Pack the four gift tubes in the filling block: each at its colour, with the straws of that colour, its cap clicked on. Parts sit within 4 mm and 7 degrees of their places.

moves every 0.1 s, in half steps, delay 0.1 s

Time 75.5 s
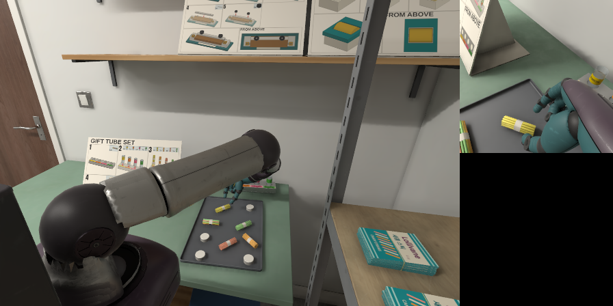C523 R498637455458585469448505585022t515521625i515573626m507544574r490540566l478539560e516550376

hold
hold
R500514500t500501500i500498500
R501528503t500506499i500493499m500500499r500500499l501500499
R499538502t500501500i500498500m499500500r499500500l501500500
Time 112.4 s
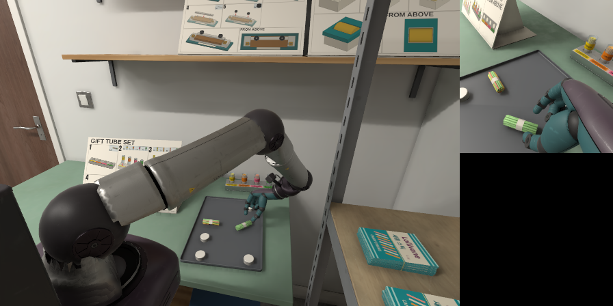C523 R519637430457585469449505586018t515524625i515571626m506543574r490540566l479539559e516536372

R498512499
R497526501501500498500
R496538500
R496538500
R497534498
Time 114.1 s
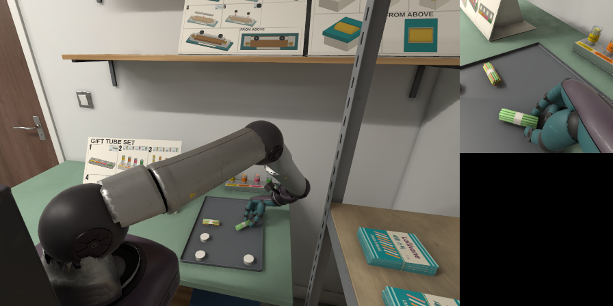C523 R519645431457585470449504586007t515532625i515565627m506543574r490540566l479539559e517543373

Rt501506498i501491497m500500498r500500498l500500498
Rm500500497r500500497
Rm500500497r500500497l501500497
Rt500507498m500500497r500500497
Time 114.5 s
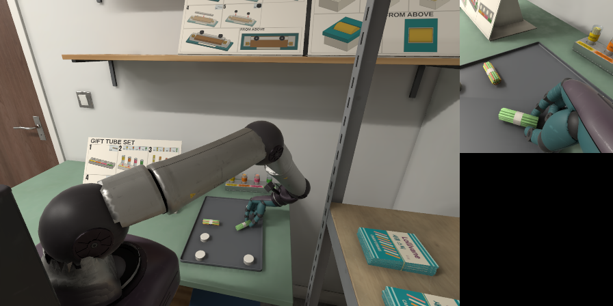C523 R519645431457585470449504586006t515532625i516562626m507543571r490540563l479539557e517543373

Rm500500497r500500497l500500498
hold
Rm500500497r500501498l500501498
R500500496
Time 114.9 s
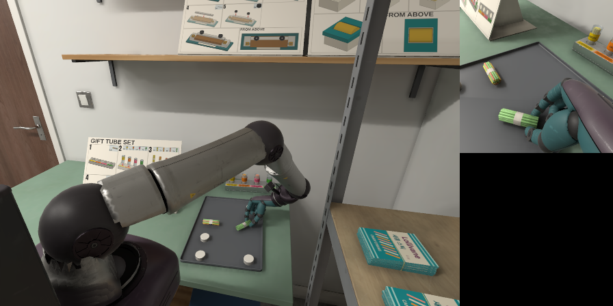C523 R519645431457585470449504586005t515532625i516562626m507544568r490540560l478540555e517543373

R502476501500500496500
R504448512503502490500
R513424541512506477500t501506499i500495499m500501500r500501499
R521418566521512461500t501505499r500501500
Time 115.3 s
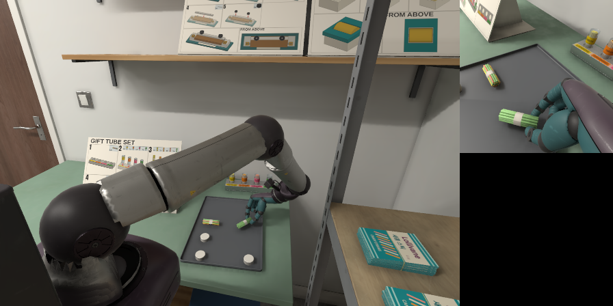C523 R520639433461588472450505586006t514532625i515562626m507544567r490541559l479540554e516536373

R527426584527514451500t502506498m500500501e460406504
R527438586529516445500l500500501e456414506
R527448584530514443500e455426508
R526452581528516442500
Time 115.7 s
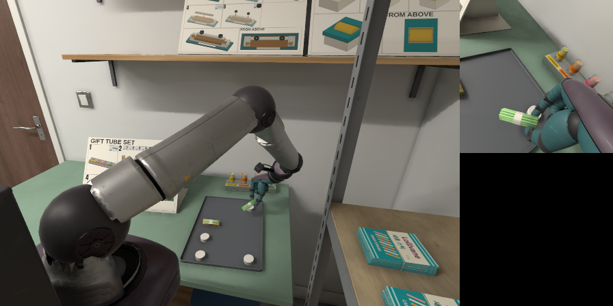C523 R526629448487599489459505591006t516532624i515562626m507544567r490542560l478540555e509521373

R524456580526514441500
R524458580524514440500
R522460579524514440500t500506499
R523460577523514439500i501493498
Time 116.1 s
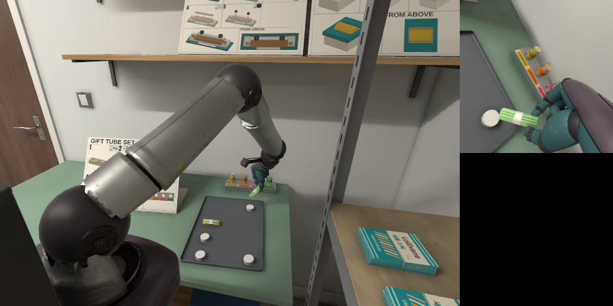C523 R532622462521598503468504595006t516532624i515562626m507544567r490542560l478540555e501513376

R523462577520514440500t500507498l501500499
R524462580518514439500m500500499
R526462585518514439500r500500499
R529464592517514438500
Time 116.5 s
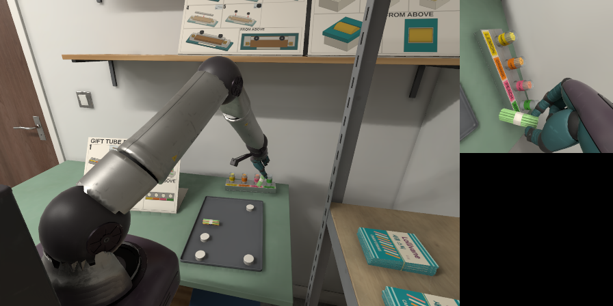C523 R537615476553584510478503597005t515532624i515562626m507544567r490542560l479540554e490512384

R533472597516514439500
R533482597514512443500e367596604
R521504578509508454500e398604583
R511524551506504466500e431594556
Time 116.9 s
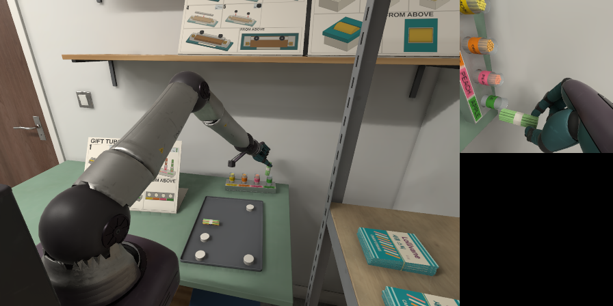C523 R544611492578562511486501599005t515532624i515562626m507544566r490542559l479540554e470524400

R503528523
R502520508
Rt501505499i501496499
Rm500500501r499500501
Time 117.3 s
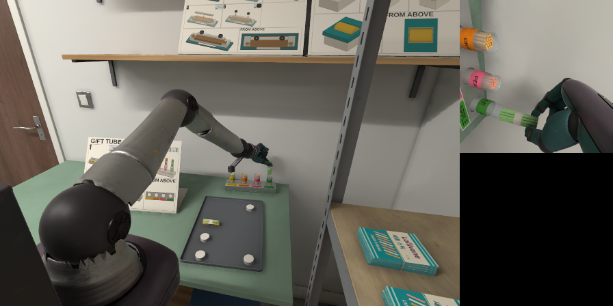C523 R545615495582555511486501599005t515532624i515562626m507544566r490542559l479540554e466531404

Rl500500501
Rt500506499r500500501
hold
R500498496
R501500494
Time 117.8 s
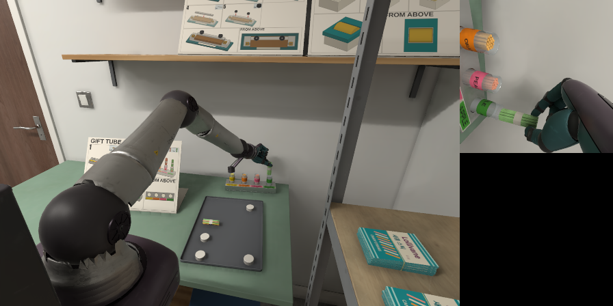C523 R545615495583555511486501599005t515532625i516562626m507544567r490542560l479540555e466532404

hold
hold
R501498498
hold
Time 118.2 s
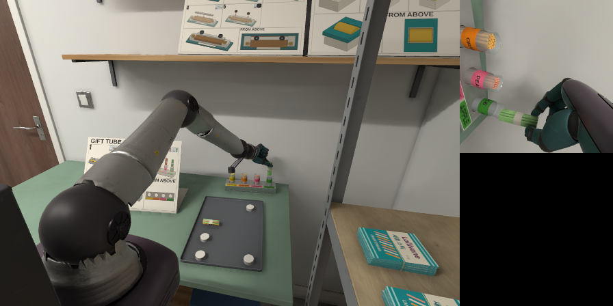C523 R545615495583555511486501599005t515532625i516562626m507544567r490542560l479540555e466531404

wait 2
R504502498509500501500
R507506500518500501500
R508508498
R505506499512500500500
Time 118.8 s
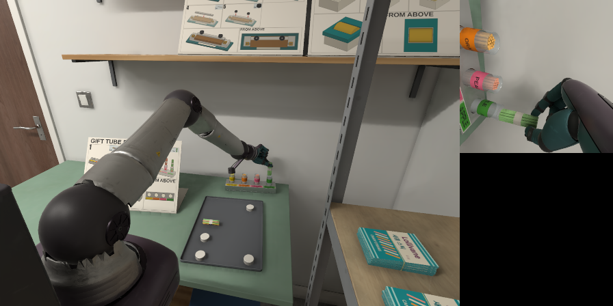C523 R546616495582555514487494599005t515533625i516562626m507544567r490542560l479540555e472531402

R500506500
R499506497
R499504497
Rt502506498i500495499m500500501
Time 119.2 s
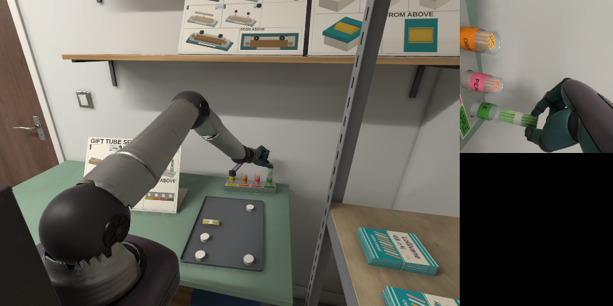C523 R546617496582554516486492599005t515533625i516562626m507544567r490542560l479540555e474532402

R499502497
hold
hold
hold
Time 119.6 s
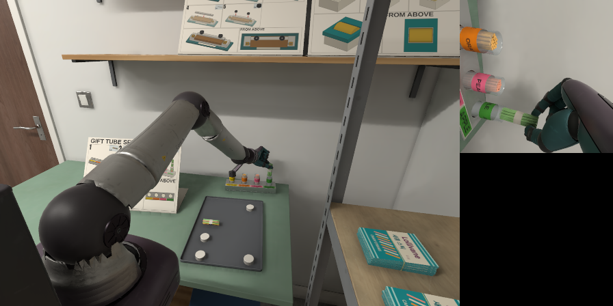C523 R546618495582554516486492599005t516533624i515563626m507544568r490542560l479540555e474532402

R501512498
R501526498
R501540498t500505499
R499544497
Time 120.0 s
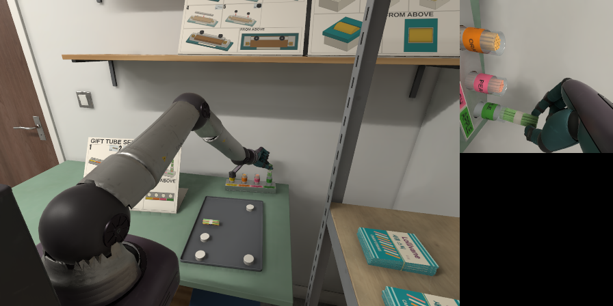C523 R546620496582554515487492599005t516533624i515563626m507544568r490542560l479540555e474535403

R499540497
R499534497
R499520497
R499510497
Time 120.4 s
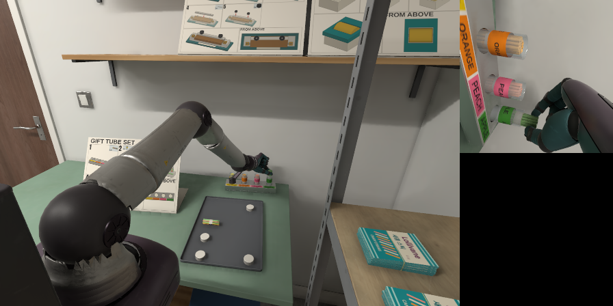C523 R546628495582554515487492599006t515533625i515563626m507544568r490542560l479540555e475540403

hold
hold
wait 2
R498498499
hold
